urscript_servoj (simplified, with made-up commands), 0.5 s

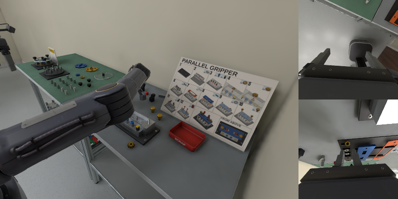R joints 24 74 53 44 142 -68 -70, 693 -159 51, 15 56 -81, -96 26 0, 23. L joints -1 12 -3 94 -20 74 3, 434 296 230, 0 0 -100, 0 -100 0, 110. Torso joints 526. Base. Camera 93 -574 494, 78 33 -53, 41 -91 4
right: servoj([0.4203, 1.2845, 0.9329, 0.7696, 2.4738, -1.1823, -1.2144])
right: rq_move(202)
left: servoj([-0.0153, 0.2121, -0.0554, 1.6323, -0.3512, 1.2998, 0.0564])
left: rq_move(0)
set_torso([0.526])
set_base([0.000, 0.000, 0.0000])

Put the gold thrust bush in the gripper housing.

right: servoj([0.4281, 1.2792, 0.9335, 0.7819, 2.4710, -1.1735, -1.2165])
left: servoj([-0.0153, 0.2132, -0.0555, 1.6322, -0.3516, 1.2990, 0.0568])
set_base([0.000, 0.000, -0.0001])
